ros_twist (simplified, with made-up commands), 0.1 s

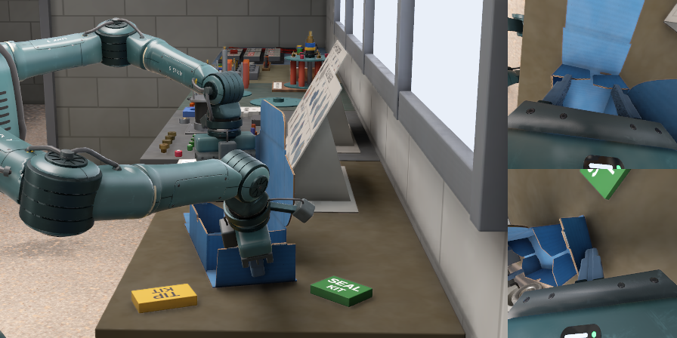R 519 -205 840, 21 48 -85, -1 -87 -50, 0. L 523 97 877, 2 0 -100, 100 -2 2, 74. Base. Camera 253 -1442 1305, 20 95 -23, 98 -21 0

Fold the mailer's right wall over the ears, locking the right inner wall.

right_twist: {linear: {x: 0.001, y: 0.005, z: -0.012}, angular: {x: 0.00, y: 0.00, z: 0.00}}
right_gripper: {position: 0.000}
left_twist: {linear: {x: 0.000, y: 0.000, z: 0.000}, angular: {x: 0.00, y: 0.00, z: 0.00}}
left_gripper: {position: 0.075}
cmd_vel: {linear: {x: 0.000, y: 0.000}, angular: {z: 0.00}}
